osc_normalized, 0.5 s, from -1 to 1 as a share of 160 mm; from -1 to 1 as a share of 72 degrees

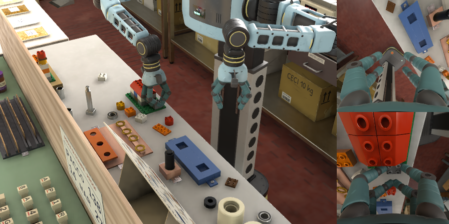R 375 -10 34, 3 20 -98, -96 26 2, 24, tips 18 -18 130, 19 22 131, -19 6 127, -19 -4 126. L 383 322 195, 0 0 -100, 65 -76 0, 44, tips 19 30 131, 19 -30 131, -19 -30 131, -19 30 131. Base. Camera 1256 957 899, -57 -59 -57, -71 70 -2

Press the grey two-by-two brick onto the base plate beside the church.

[-0.002, -0.003, -0.041, -0.002, 0.000, -0.001, 0.83, 0.005, 0.008, -0.009, 0.000, 0.003, 0.010, 0.000, 0.000, 0.000, 0.000, 0.000, 0.000, -0.002, 0.001, 0.001, 0.000, 0.000, 0.000, 0.21, 0.000, 0.000, 0.000, 0.000, 0.000, 0.000, 0.000, 0.000, 0.000, 0.000, 0.000, 0.000, 0.000, 0.000, 0.000]
